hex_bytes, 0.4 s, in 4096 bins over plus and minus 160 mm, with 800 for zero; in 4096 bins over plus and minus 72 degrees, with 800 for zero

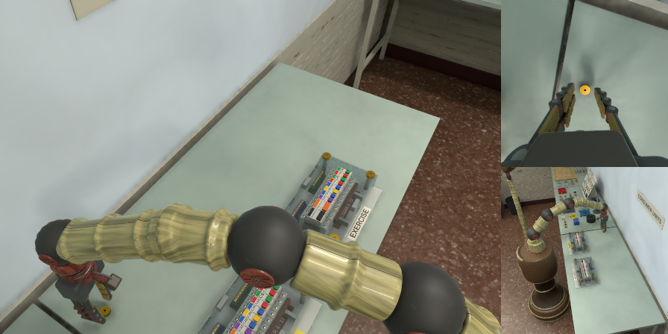R -348 926 403, -1 100 1, 26 0 97, 43. Base. Camera 975, 0 74 67, 100 0 0

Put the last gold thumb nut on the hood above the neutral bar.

7FB817803800800800ACD800800800
